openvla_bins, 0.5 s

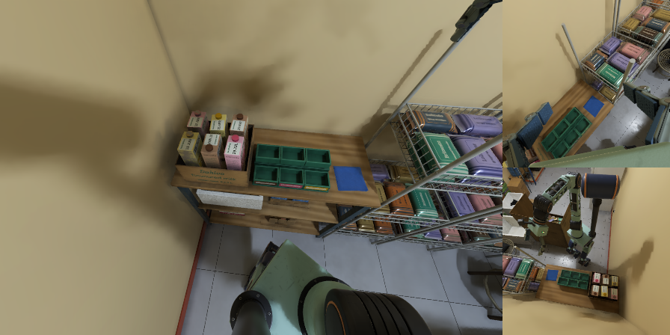R 400 -178 271, 43 -3 90, 75 56 -34, 138. Base. Head 40 58. Camera 721, 0 -52 -85

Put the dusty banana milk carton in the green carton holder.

128 128 128 128 128 128 255 120 155 147 128 128
